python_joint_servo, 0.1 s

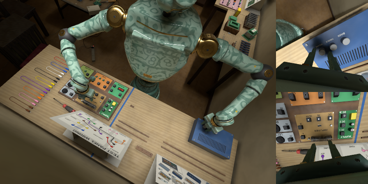R joints 46 61 -61 110 95 -100 76, 396 -320 132, 0 0 -100, 0 100 0, 41. L joints 27 87 -59 109 92 -67 -4, 304 475 103, 0 0 -100, 75 66 0, 40. Torso joints 397. Base. Camera 689 29 1034, -45 -6 -89, -31 94 10
right.servo_j([0.796, 1.062, -1.061, 1.918, 1.661, -1.749, 1.321])
right.gripper.move(0.041)
left.servo_j([0.471, 1.519, -1.024, 1.901, 1.604, -1.174, -0.074])
left.gripper.move(0.040)
torso.move(0.397)
base.move(0.000, 0.000, 0.000)

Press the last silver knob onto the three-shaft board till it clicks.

left.servo_j([0.492, 1.590, -0.997, 1.931, 1.690, -1.203, -0.109])
